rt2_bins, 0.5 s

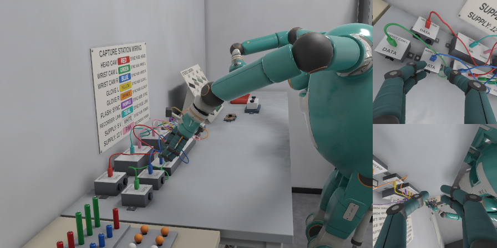R 415 -308 1005, -12 74 -67, -97 7 25, 23, tips 0 -21 145, 12 19 147, -12 19 147. L 564 417 914, 65 -4 -76, 23 -94 26, 34, tips 0 26 146, 12 -25 147, -12 -24 147. Base. Camera 229 1506 1275, 23 -94 -24, -97 -23 -3

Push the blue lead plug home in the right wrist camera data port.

0 128 128 128 128 128 128 209 128 128 128 128 128 128 128 128 128 95 105 145 89 192 172 174 128 128 128 128 128 128 128 128 128 128 128 128
